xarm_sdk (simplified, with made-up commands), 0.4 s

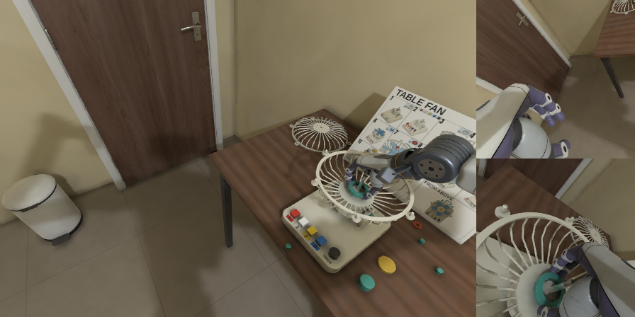R 587 -238 142, 0 -1 -100, 86 51 0, 44, tips 16 16 124, 24 75 125, 6 75 125, -10 43 56, -22 41 51. L 280 450 426, 0 -1 -100, -100 0 0, 26, tips 15 -26 124, 24 -67 126, 6 -67 125, -10 -40 66, -22 -39 59. Base. Head 10 44. Camera 131 15 638, 71 13 -69, 17 -98 0
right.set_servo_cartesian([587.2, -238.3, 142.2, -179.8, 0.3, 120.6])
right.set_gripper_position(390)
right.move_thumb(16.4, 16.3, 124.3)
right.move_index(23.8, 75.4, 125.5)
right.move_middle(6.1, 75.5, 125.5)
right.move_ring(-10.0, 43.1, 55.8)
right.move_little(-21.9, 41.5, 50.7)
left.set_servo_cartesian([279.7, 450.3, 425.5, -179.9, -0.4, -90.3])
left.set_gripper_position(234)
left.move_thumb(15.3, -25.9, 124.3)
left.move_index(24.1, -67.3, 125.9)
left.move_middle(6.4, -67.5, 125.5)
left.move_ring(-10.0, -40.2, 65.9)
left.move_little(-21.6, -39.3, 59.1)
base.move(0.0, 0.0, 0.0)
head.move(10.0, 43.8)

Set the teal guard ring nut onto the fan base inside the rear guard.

right.set_servo_cartesian([587.3, -239.5, 140.2, -179.9, 0.2, 77.8])
right.set_gripper_position(258)
right.move_thumb(16.5, 37.4, 120.3)
right.move_index(22.8, 64.1, 123.6)
right.move_middle(5.9, 64.4, 122.6)
right.move_ring(-10.1, 43.4, 55.7)
right.move_little(-21.6, 41.4, 50.7)
left.set_servo_cartesian([280.0, 449.9, 425.6, -179.9, -0.3, -90.3])
left.set_gripper_position(239)
left.move_thumb(15.3, -26.0, 124.3)
left.move_middle(6.3, -67.9, 125.4)
left.move_ring(-10.0, -40.2, 65.8)
left.move_little(-21.4, -39.3, 59.2)
